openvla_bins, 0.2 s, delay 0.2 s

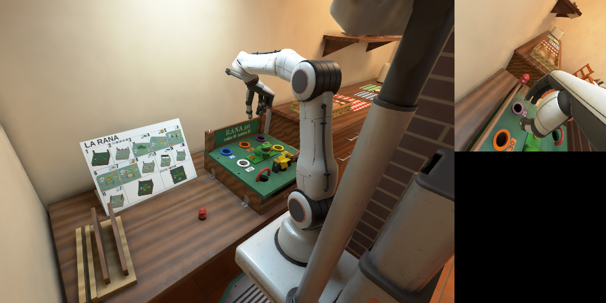R 143 -194 1156, -5 84 53, 74 -33 59, 48, tips 21 32 176, 34 101 178, 9 102 178, -14 57 94, -30 55 84. Base. Camera 705, 5 -85 -52

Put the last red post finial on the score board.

111 154 107 128 125 125 90 128 128 128 128 128 128 128 128 128 128 128 128 128 128 128 128 128 128
